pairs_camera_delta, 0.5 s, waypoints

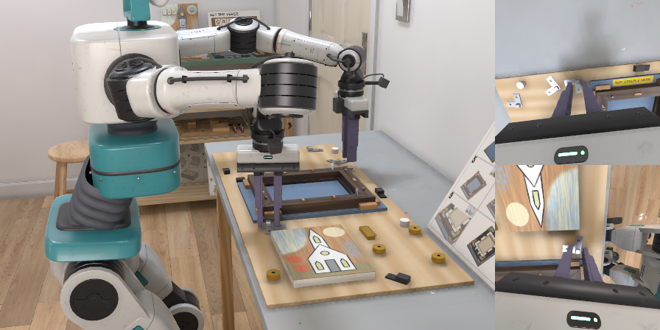R 46 119 1292, 2 94 34, -100 2 2, 24. L 274 -26 1598, 3 94 34, 20 32 -92, 24. Base. Camera 1350, -3 -94 -33

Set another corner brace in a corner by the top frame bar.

R: position x=+0 y=-8 z=-3 rotation rx=-0.4 ry=+0.1 rz=-0.3 grip=-24 | L: position x=+2 y=+7 z=+2 rotation rx=+0.0 ry=-0.1 rz=-0.1 | base forward=-1 left=+0 turn_left=+0.0
